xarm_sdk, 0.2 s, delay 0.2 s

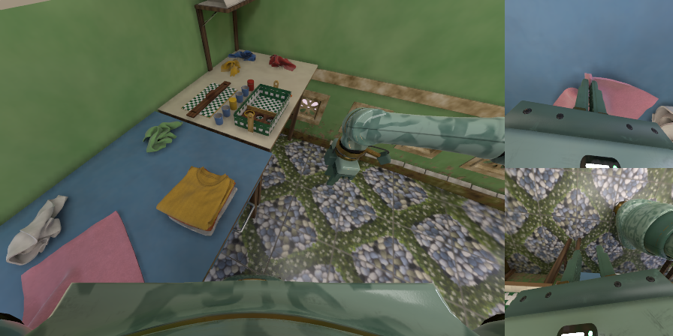R 430 -251 907, -2 0 -100, -99 13 2, 28. L 33 514 853, -1 0 -100, 52 85 -1, 4. Base. Head 0 54. Camera 137 0 1369, 58 0 -81, 0 -100 0
right.set_servo_cartesian([430.4, -251.1, 907.5, 179.0, 0.1, -97.2])
right.set_gripper_position(217)
left.set_servo_cartesian([33.4, 514.3, 852.5, -179.6, -0.4, 148.5])
left.set_gripper_position(31)
base.move(0.0, 0.0, 0.0)
head.move(0.0, 54.4)

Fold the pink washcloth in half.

right.set_servo_cartesian([430.6, -251.1, 907.2, 178.9, 0.1, -97.2])
left.set_servo_cartesian([30.2, 515.0, 851.7, -179.6, -0.5, 148.0])
left.set_gripper_position(0)
base.move(-0.1, 0.0, 0.0)
